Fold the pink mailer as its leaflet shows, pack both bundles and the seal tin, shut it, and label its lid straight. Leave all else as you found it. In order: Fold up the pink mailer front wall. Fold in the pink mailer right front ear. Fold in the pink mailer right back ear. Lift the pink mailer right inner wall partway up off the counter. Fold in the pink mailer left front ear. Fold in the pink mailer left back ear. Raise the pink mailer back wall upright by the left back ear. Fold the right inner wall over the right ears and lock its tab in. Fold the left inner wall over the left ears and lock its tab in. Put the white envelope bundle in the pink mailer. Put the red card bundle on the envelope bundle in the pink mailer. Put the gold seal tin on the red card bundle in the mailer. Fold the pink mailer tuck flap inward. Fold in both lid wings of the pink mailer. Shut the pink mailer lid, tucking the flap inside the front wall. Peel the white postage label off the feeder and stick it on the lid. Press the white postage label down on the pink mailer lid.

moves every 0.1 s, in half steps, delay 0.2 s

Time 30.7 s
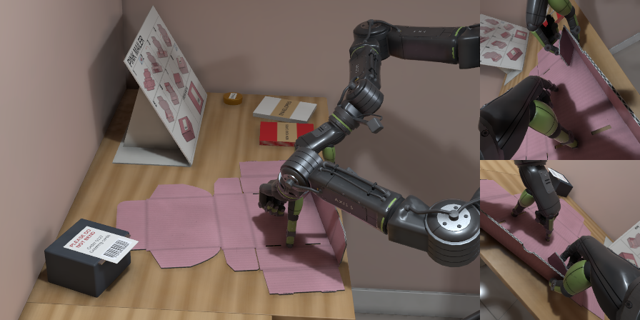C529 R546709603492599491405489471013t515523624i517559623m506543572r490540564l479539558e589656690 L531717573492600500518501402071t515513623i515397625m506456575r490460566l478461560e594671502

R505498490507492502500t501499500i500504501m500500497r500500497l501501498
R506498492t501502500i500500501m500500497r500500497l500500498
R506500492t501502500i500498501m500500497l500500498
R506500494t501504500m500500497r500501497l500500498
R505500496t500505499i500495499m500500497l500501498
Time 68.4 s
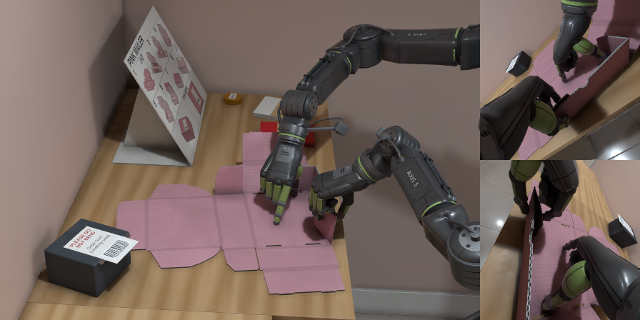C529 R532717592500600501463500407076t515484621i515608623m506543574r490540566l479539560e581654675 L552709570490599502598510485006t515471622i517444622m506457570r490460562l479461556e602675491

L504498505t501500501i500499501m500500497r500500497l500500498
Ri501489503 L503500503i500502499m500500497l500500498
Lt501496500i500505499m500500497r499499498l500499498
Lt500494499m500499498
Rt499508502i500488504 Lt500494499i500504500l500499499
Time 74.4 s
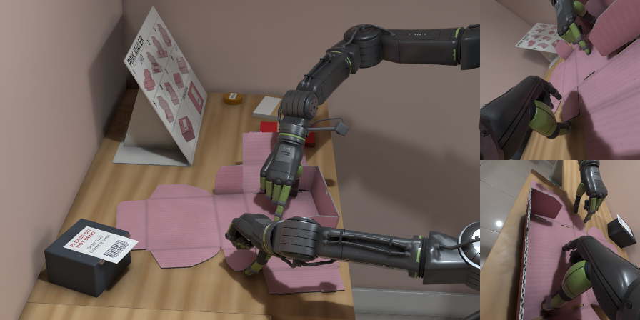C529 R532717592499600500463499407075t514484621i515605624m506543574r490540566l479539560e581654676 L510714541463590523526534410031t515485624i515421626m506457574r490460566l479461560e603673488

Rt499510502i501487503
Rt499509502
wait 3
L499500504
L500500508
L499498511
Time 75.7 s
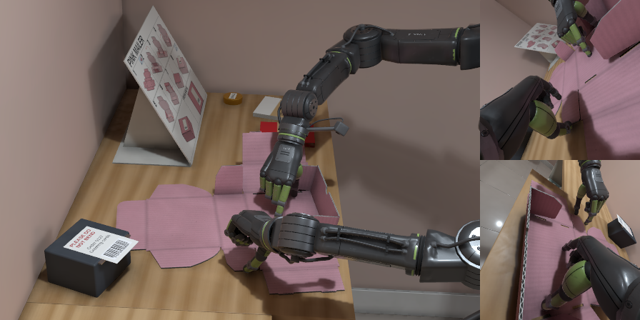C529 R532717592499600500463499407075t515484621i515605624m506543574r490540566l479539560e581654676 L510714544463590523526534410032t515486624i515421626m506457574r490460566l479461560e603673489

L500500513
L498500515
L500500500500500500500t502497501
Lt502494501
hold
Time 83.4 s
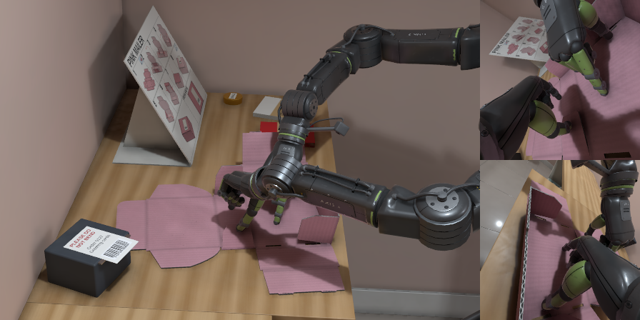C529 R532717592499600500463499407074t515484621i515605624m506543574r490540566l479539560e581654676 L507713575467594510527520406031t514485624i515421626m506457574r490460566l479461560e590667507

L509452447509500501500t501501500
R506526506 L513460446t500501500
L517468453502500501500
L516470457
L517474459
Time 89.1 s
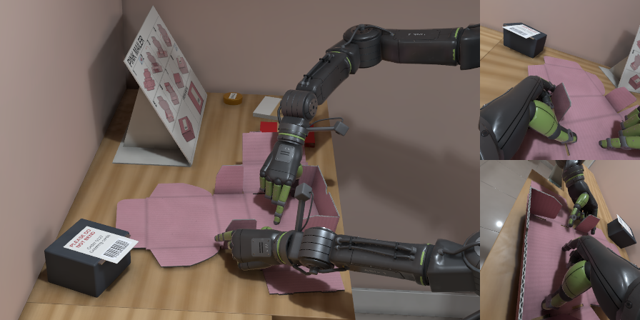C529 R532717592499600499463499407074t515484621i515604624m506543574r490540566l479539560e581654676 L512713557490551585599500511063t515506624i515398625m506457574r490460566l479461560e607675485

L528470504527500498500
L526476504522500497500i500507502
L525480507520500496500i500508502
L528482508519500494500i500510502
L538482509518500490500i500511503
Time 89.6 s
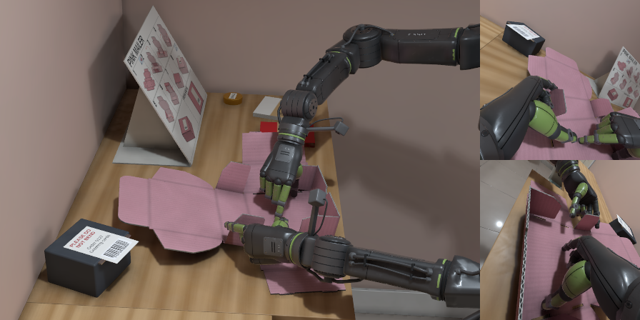C529 R532717592499600499463499407074t515484621i516604624m506543574r490540566l479539560e581654676 L517706557490531595599497511064t515505624i515395624m506457574r490460566l479461560e614682483

L551482509515500489500i500511503
L555488510510500486500i500511503
L551496509504502486500i499511502
Ri500487503 L542504508500502487500i498510502
L533510507501502491500i497507501
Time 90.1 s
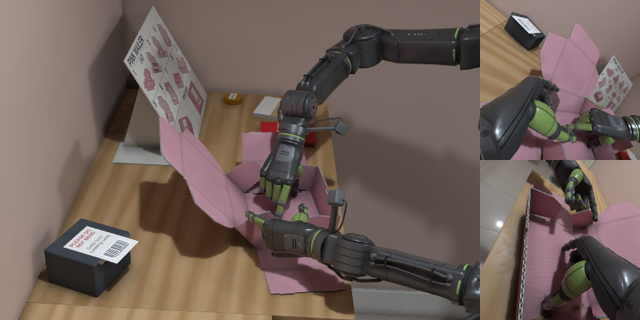C529 R532717591499600499463499407074t515484621i516604624m506543574r490540566l479539560e581654676 L527700559491517598599487512062t515505624i517400625m506457574r490460566l479461560e621681477

Ri500487503 L525510505
L516510505i497502500
L507506504499500496500i497500500
Ri500487503 L503506503i497499499
Li497499499
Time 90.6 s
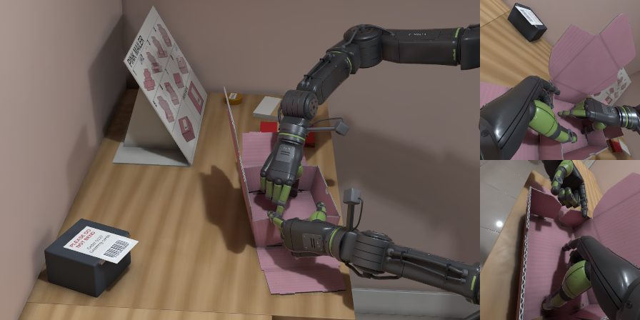C529 R532717591499600499463499407074t514485621i515604624m506543574r490540566l479539560e581654676 L535700560492516598598483511059t515506624i516407627m506457574r490460566l479461560e625678473

Li497498499
Li497497499
Rt500508502 Li497497499
Li497497499
Li497497499
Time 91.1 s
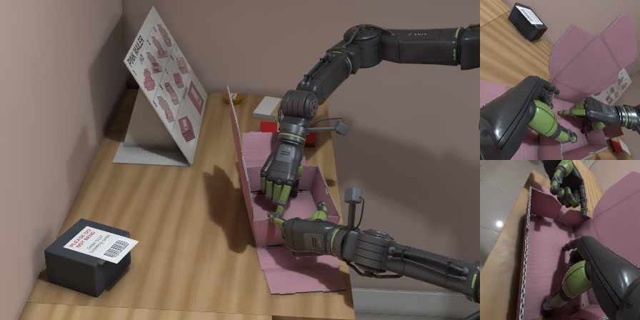C529 R533717591499600500463499407074t514485621i515604624m506543574r490540566l479539560e581654676 L536700560492517598598482511060t515506624i515404626m506457574r490460566l479461560e624677472

hold
hold
R504528507t501508502 Li498498499
hold
Li497498499
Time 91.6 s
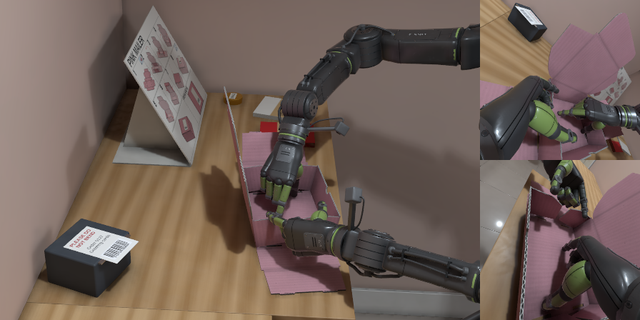C529 R533717591499600499463499407074t514485621i515604624m506543574r490540566l479539560e581654676 L536700560492517598598482511062t515506624i515401626m506457574r490460566l479461560e624677472

hold
Ri501487503
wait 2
Li497500500
hold
Rt502508501
hold
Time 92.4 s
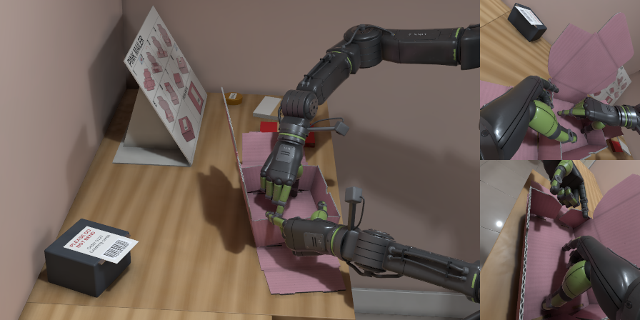C529 R532717591499600499463499407074t514485621i515604624m506543574r490540566l479539560e581654676 L536700560492517598598483511062t515506624i515400625m506457574r490460566l479461560e624677472

hold
Li496501499
hold
hold
Rt501508502
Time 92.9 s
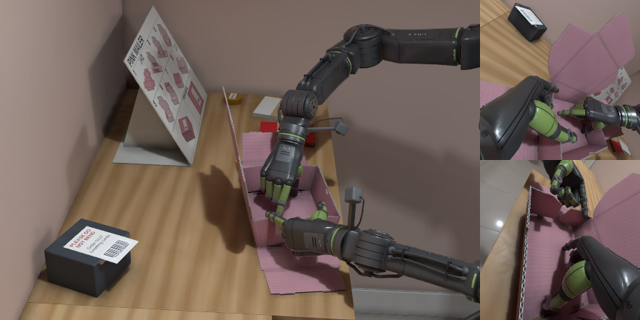C529 R532717592499600500463500407074t515485621i516605624m506543574r490540566l479539560e581654676 L536700560492517598598483511062t515506624i515401626m506457574r490460566l479461560e624677472

hold
Rt502508502
L501510502500500500500t499490500i499510500
Rt502509502 L502516501499500509500t500488500i500512500
L502518501498500513500t500489500i500512500
Ri500487503 L501516502498500513500t500489500i500512500
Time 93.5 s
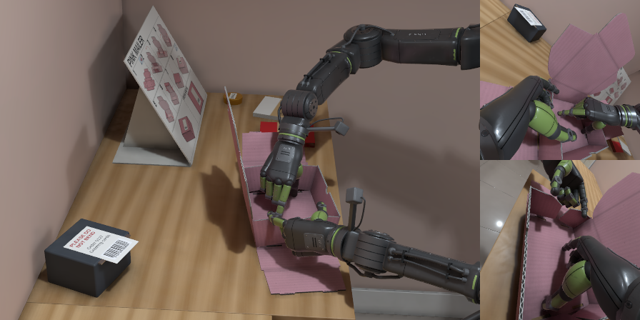C529 R532717592499600500463499407074t515485621i515605624m506543574r490540566l479539560e581654676 L536700560491517598598485511053t515500625i515407625m506457574r490460566l479461560e625677473

L501512502499500511500t500493500i499507500
Rt502510503 L501512502498500507500t499496500m500500499l500500499
L499514502t499492499i500509499m500500497r500500497l500500498
L499516502t499490499i500512499l500500497
Ri500487503 L499516502t499489499i500512499m500500497r500500497l501500497
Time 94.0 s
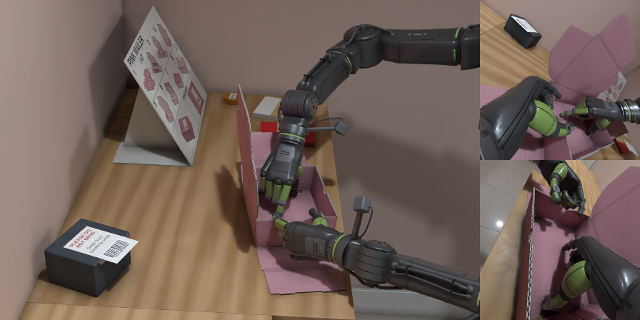C529 R532717592499600500463499407074t515484621i515604624m506543574r490540566l479539560e581654676 L536702560489517598599496512035t517488625i516418625m506457574r490460566l479461559e629687477

L499514502t499490499i500510499m500500497r500500497
L499514502t498495500i499504500m500500497r500500497l501499498
L499518502t498500500i499500500m500500497r500500497l500500498
L499520502t498503500i498497500m500500497l500500498
L499520502t497505500i498496500m500499498r500499499l500499499
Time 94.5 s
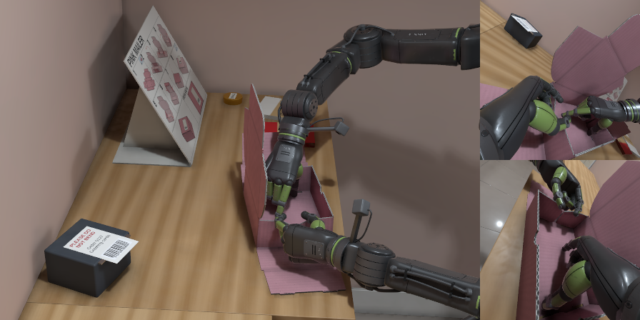C529 R532717591499600500463499407074t514485621i515604624m506543574r490540566l479539560e581654676 L535704560489517598599497512016t518475624i517431625m506457569r490460561l479460555e629689478

Rt503509502 L499520502i498495501m500499500l500499500
Rt503508502 L499522502t497505501m500500502r499499502l500500502
Li498494501m500500503
Rt503507501i501487503 L499522502m500501503r500500503l500501503
Lt496505500i497494500m500500503
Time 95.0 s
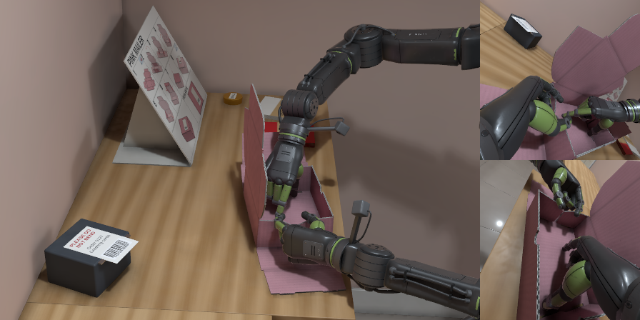C529 R533717592499600500463499407073t514485622i515604624m506543574r490540566l479539560e581654676 L535704560489517598599498512019t519477624i518430625m506456568r490459561l479460555e630690479

L499522502r500500502
Lm500500502l501500501
Lr500500501
Lr500500501
Lm500500501l500500501
Ri502487503 Lr500500501
hold
Rt504506502
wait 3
Ri501488503
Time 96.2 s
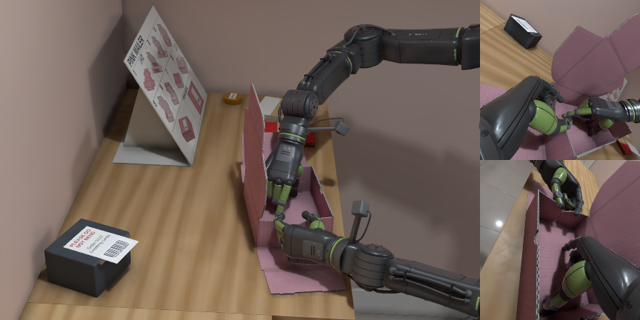C529 R532717592499600499463499407074t515485621i515603624m506543574r490540566l479539560e581654676 L535704560489517598599498512020t519478624i518431625m506457573r490459565l479461559e629690479

hold
hold
hold
hold
hold
hold
hold
hold
hold
Rt504507502
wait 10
R505512503t503509503i500487503
R504492501t501521503i500480502
R502470501t500519502i500484501
R501446502i500491499
R500418500t499510499i500492499
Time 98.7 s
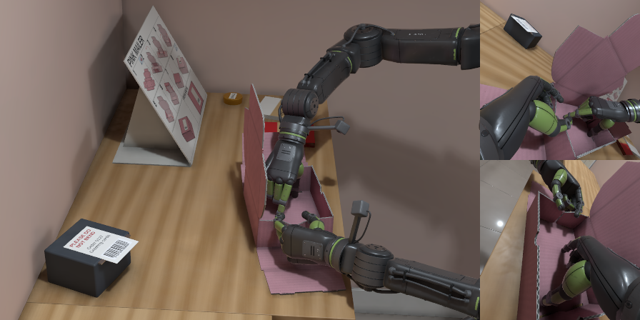C529 R533716592500600500463500407060t516494624i515594626m506543574r490540566l479539560e581654676 L535704560489517598599498512020t519479624i518431625m506457573r490459565l479461559e630690479

R499402502t499512500i500489500e497448505
R499398511498498501500t500512500i500488500e505450515
R499408525497492503500t500511500i500495500e511462524
R499438557492482507500t500503500i500498500
R497472587488474508500t501508499i501488498m500500499r500500499l500500499
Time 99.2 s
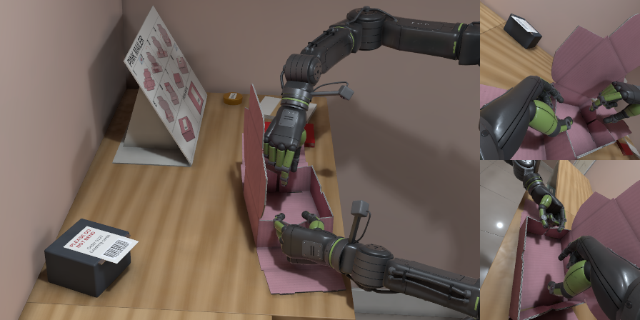C529 R533694593499600499463499407029t515516625i515575626m506543574r490540566l479539560e582643679 L534704560489517598599498512020t519479624i518431625m506457573r490459565l479461559e629690479

R496492602485470511500t500502500i500497500m499500500r500500501l501500500
R494498602485470511500t501508499i501492499m500500499r500500499l500500499
R494500602485470511500t499499501i499504501m500500501r500500501l500500501
R495500600485470511500l500499500e538518541
R494504596480474510500t499497500l501500500
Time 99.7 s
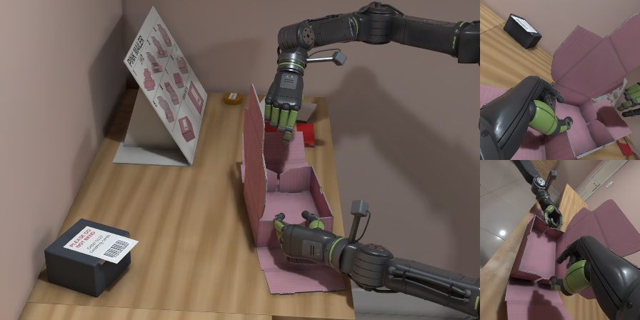C529 R532685614492599487486486402016t515524624i516568625m506543574r490540566l479539559e592647694 L534704560489517598599498512020t519479624i518431625m506457573r490459565l479461559e630690479

R493506592473480506500
R490510583469488501500
R488514571466496498500
R490520555465498496500
R493528544465500496500
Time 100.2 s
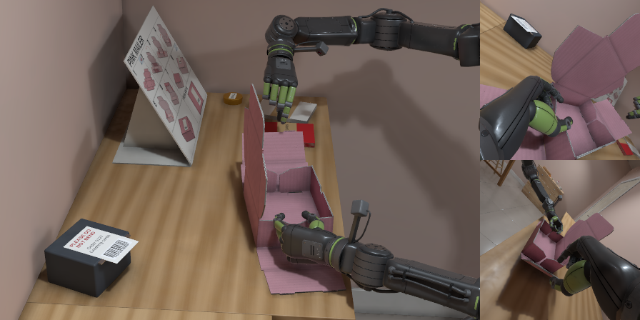C529 R531686640489592462508463407019t515523624i515571626m506543575r490540566l479539559e601654702 L534704560489517598599498512020t519479624i518431625m506457573r490459565l479461559e629690479

R492540530465500496500
R495548516466500498500e491558469
R498558499468500497500e492568459
R500566481474500496500e490566455
R502562466482500497500e495558457
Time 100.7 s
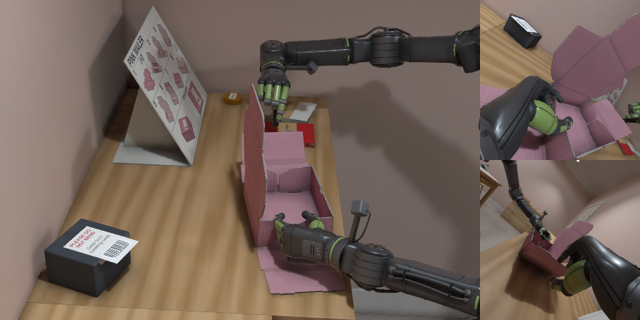C529 R530694650491574433507434425019t515523624i515571626m506543575r490540566l479539559e601666699 L534704560489517598599498512020t519479624i518431625m506457573r490459565l479461559e629690479

R504550459e500548466
R502528472498500501500
R501510489
R499500498
hold
